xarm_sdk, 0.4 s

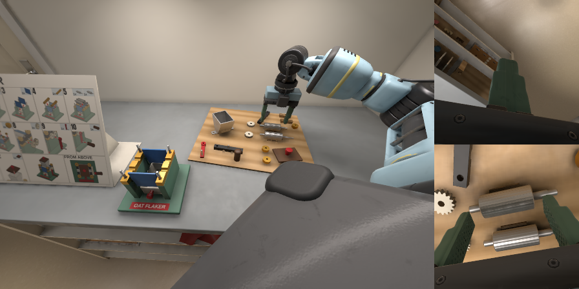R 401 -547 60, 0 0 -100, -80 -61 0, 78. L 374 362 248, 0 0 -100, 26 97 0, 0. Base. Head -42 44. Camera 191 -55 387, 54 -48 -69, -67 -75 0
right.set_servo_cartesian([401.1, -546.6, 59.9, -180.0, 0.3, -52.8])
right.set_gripper_position(603)
left.set_servo_cartesian([374.3, 362.0, 247.5, -179.9, -0.1, 165.0])
left.set_gripper_position(0)
base.move(0.0, 0.0, 0.0)
head.move(-41.8, 44.0)

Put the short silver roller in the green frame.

right.set_servo_cartesian([401.4, -546.2, 41.8, -179.9, 0.2, -52.7])
left.set_servo_cartesian([374.4, 362.1, 247.5, -179.9, -0.1, 165.0])
left.set_gripper_position(2)
base.move(0.1, 0.3, 0.0)
